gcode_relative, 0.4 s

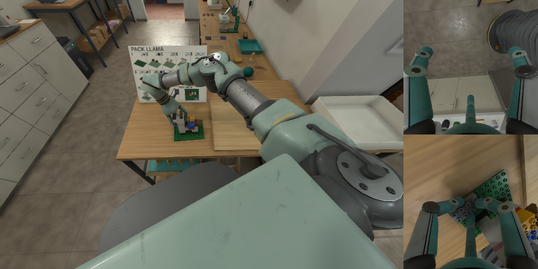R 561 -143 877, -13 -34 -93, -97 -14 19, 28, tips 0 -24 146, 15 10 145, -21 12 146. L 291 450 1166, 0 0 -100, 0 -100 0, 142, tips 0 82 147, 71 -41 147, -71 -41 147. Base. Head -27 56. Camera 89 -29 1437, 50 -25 -83, -45 -89 0

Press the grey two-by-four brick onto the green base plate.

T1 G91 G1 X-0.2 Y0.4 Z-4.4 A0.0 B0.0 C0.0 S13.2
T1 M100 (thumb) -1.0 1.1 -0.6
T1 M100 (middle) 1.1 -1.0 -1.1
T2 G91 G1 X-0.1 Y-0.3 Z0.2
